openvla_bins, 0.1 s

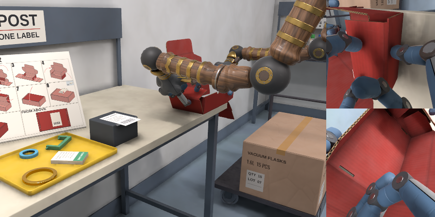R 242 -92 1553, -51 70 -49, -80 -18 58, 165, tips 0 -89 179, -25 0 111, 1 95 179, 17 0 147. L 92 -55 1348, 46 43 78, 30 75 -59, 68, tips 0 35 179, 53 0 179, 0 -53 179, 26 0 114. Base. Camera 1264, 0 -96 -29

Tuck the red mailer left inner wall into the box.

128 128 128 128 128 128 196 128 127 128 128 128 128 128 128 128 128 128 128 128 128 128 128 128 128 75 128 125 128 128 128 128 128 128 128 128 128 128 128 128 128
